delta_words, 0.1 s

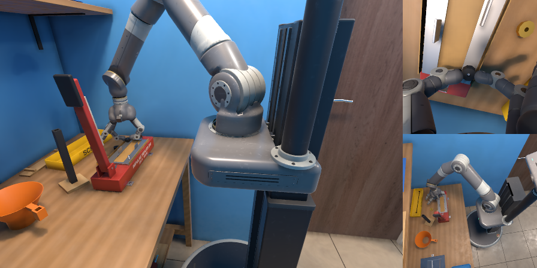R -346 432 861, 0 100 0, -99 0 -14, 18, tips 0 -23 157, 30 117 163, 0 18 159, -30 119 162. Base. Camera 511, 0 43 90, 100 1 0

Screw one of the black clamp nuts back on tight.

R left 1 cw 27 close 15t500516492i500492506m500477487r500492506
